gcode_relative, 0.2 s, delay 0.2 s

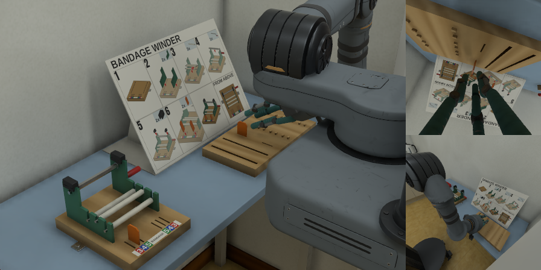R 511 -363 93, 82 1 -57, -50 49 -71, 26. Base. Camera -183 723 766, 54 -68 -49, -78 -62 0

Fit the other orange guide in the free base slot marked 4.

G91 G1 X11.5 Y0.2 Z-12.6
